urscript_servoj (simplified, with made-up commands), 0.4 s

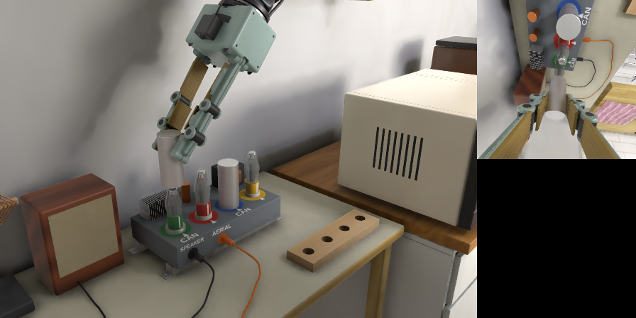R joints -19 52 82 56 47 69, 888 504 218, 0 64 -77, -100 0 0, 38. Torso joints 145. Base. Camera 319 905 469, 67 -64 -38, -69 -72 -1
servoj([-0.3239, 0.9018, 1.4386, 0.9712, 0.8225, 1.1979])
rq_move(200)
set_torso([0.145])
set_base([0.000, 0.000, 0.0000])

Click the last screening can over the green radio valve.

servoj([-0.3243, 0.9566, 1.4478, 1.0261, 0.7878, 1.1214])
rq_move(212)
set_base([0.000, 0.000, -0.0001])
